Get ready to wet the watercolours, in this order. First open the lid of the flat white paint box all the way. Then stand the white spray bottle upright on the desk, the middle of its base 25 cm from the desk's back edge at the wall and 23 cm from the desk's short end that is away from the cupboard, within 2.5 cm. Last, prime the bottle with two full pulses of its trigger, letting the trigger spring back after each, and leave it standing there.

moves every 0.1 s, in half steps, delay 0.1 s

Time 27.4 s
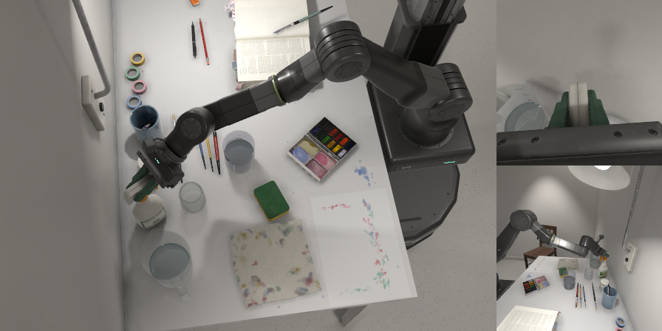C567 R425818368432554451442500581024e547754422

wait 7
R503496500
hold
hold
R503462500
R503426500
R503408503
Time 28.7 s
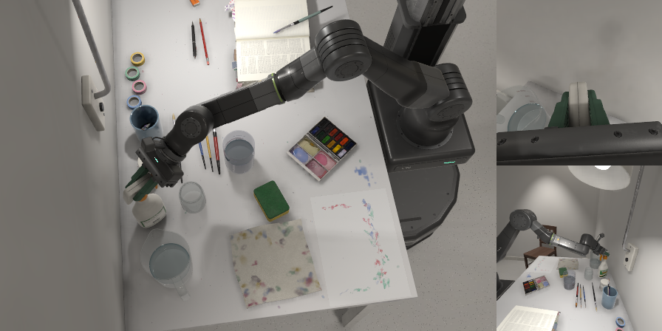C567 R425811368432555451442501581024e548752423

R504412501
R511414500500496503500
R527420498500492503500
R556438493499484501500
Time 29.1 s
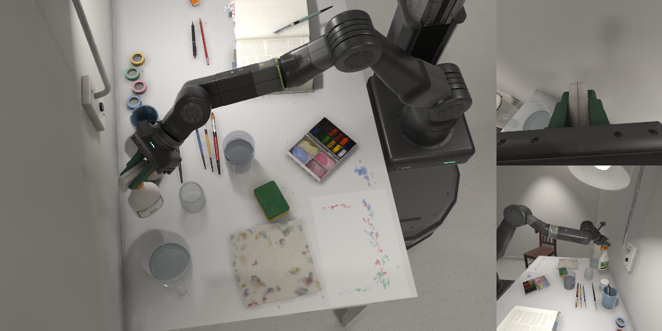C567 R428793368433555449440500580024e553747425

R583458489499474501500
R599478481499470501500
R601492473500468500500
R600500460500466500500
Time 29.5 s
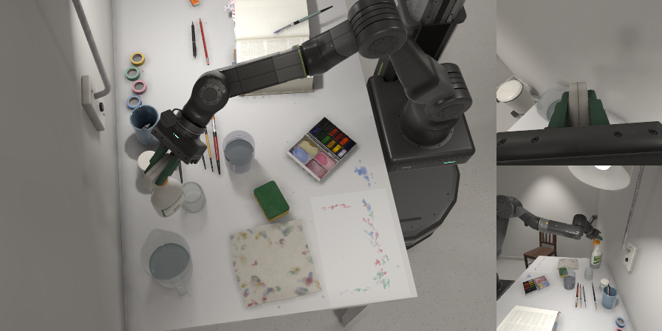C567 R448788364446554436424501565024e565738427

R594504452500468500500
R583522449501472501500
R570542454501476501500
R543560470500484500500
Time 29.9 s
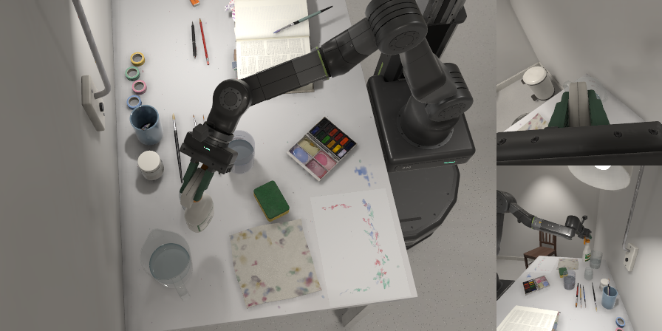C567 R466793353460554426412500548024e571734425

R521572487500492500500
R508580497
R506574500
R504544501
